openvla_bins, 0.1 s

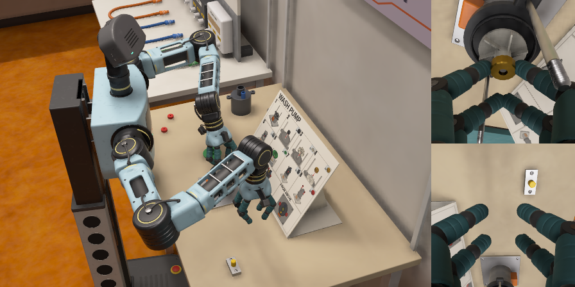R 107 193 1473, 4 78 63, -95 22 -21, 27, tips 19 -22 131, 19 21 131, -19 21 131, -19 -21 131. L 34 67 1759, 27 88 39, 73 -45 51, 19, tips 19 17 130, 19 -18 130, -19 -5 126, -19 6 126. Base. Camera 1277, -4 -78 -62

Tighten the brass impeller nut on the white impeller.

128 128 128 128 128 128 63 128 128 128 128 128 128 128 128 128 128 128 128 127 129 128 128 138 135 9 128 128 128 128 129 128 128 128 129 128 128 129 128 128 128
